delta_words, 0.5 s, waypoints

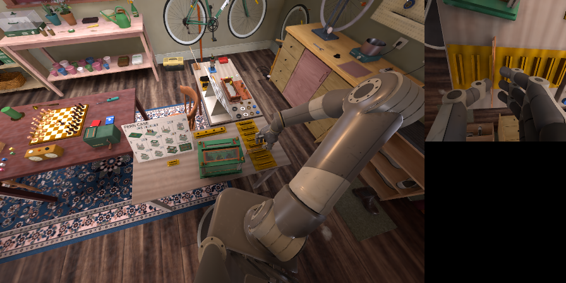R 342 822 490, -3 99 10, -25 -11 96, 13, tips 0 -19 176, 30 17 178, 0 17 178, -30 17 178. Base. Head 16 58. Camera 946, 0 85 52, 100 0 0

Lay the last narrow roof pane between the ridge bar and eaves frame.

R right 5 down 43 away 1 tipaway 4 tipleft 1 close 1t500500500i500500500m500500500r500500500 B500500500 E499500
